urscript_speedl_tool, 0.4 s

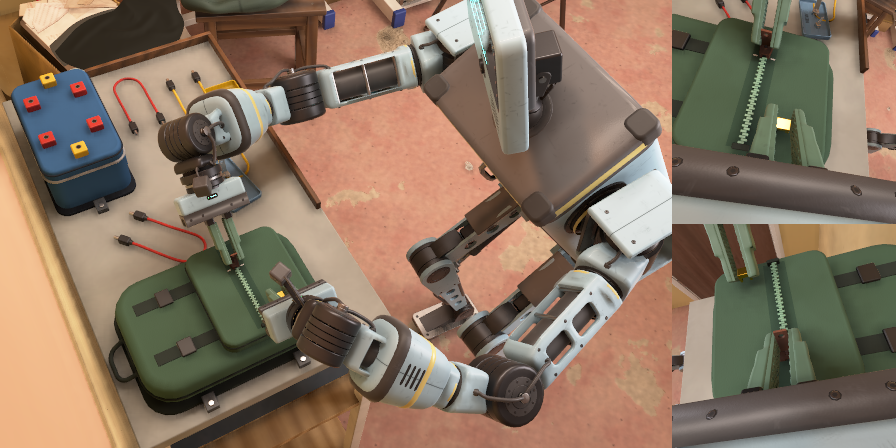R -117 1042 647, 37 66 -66, -88 1 -48, 11. L -35 1038 574, -36 66 66, 88 0 48, 15. Base. Camera 1173, 5 82 57, 100 -6 0

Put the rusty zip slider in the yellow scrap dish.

speedl(in_tool([-0.023, -0.014, -0.144, -0.15, 0.01, 0.13]), a=5) # right
rq_move(255) # right
speedl(in_tool([0.000, 0.000, 0.000, 0.00, 0.00, 0.00]), a=5) # left
rq_move(255) # left
set_base([0.000, 0.000, 0.000])
